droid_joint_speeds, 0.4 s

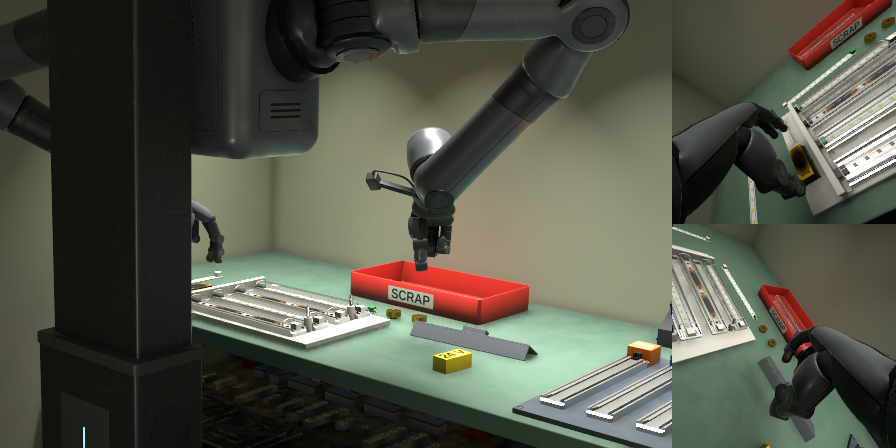R joints 81 71 -128 133 -3 -40 102, 413 -109 995, -1 0 -100, 87 49 0, 19, tips 17 22 107, 26 71 109, 6 44 74, -13 40 67. L joints -48 70 -8 130 8 -31 56, 340 366 952, 0 -1 -100, -100 0 0, 78, tips 16 1 124, 28 -94 125, 6 -94 125, -13 -40 67. Torso joints 826. Base. Camera -889 -1035 1331, 75 64 -16, 65 -76 2

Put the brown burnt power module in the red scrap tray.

[0.00, 0.00, 0.00, 0.00, -0.01, 0.00, 0.00, 0.80, 0.000, 0.000, 0.000, 0.000, 0.000, 0.000, 0.000, 0.000, 0.000, 0.000, 0.000, 0.000, 0.25, -0.21, -0.31, -0.28, -0.18, 0.08, -0.04, 0.19, 0.000, 0.000, 0.000, 0.000, 0.000, 0.000, 0.000, 0.000, 0.000, 0.000, 0.000, 0.000, 0.000, 0.000, 0.000, 0.000]
